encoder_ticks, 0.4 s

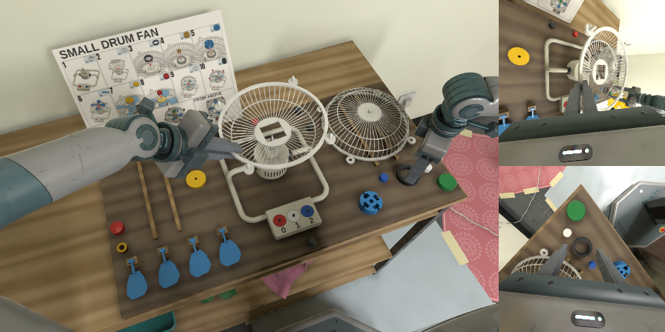R joints 88 63 -92 130 -94 87 -153, 458 -308 60, 0 0 -100, -64 76 0, 72. L joints -49 134 40 118 141 -24 46, 570 127 199, 17 -66 -73, 20 -70 68, 6. Torso joints 635. Base. Camera 149 220 849, 49 -15 -86, -33 -94 -2
3045,2762,996,3529,980,3039,311,72,1489,3576,2502,3393,3650,1770,2567,6,635,0,0,2048

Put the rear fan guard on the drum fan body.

3044,2763,996,3530,979,3038,311,72,1433,3581,2486,3399,3618,1830,2552,0,636,0,0,2048
